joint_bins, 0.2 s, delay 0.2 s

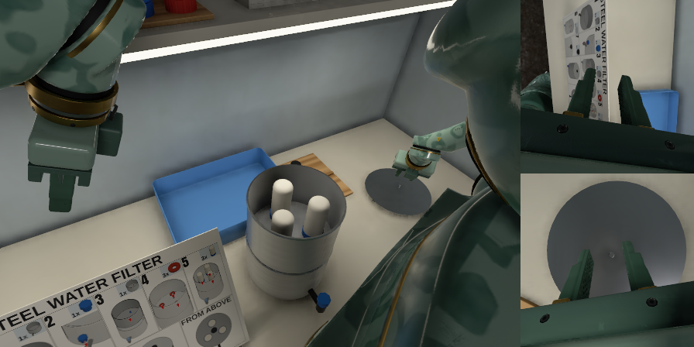R joints 60 86 -110 83 -143 38 94, 284 -682 85, 18 -42 -89, -93 -38 -1, 36. L joints 132 34 -103 111 -122 127 90, 416 192 521, 26 33 -91, 88 -46 9, 28. Torso joints 455. Base. Camera 91 196 784, 51 -51 -69, -68 -73 3

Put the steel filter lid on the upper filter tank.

121 120 128 119 127 121 137 82 128 128 128 128 128 128 128 65 128 128 128 128
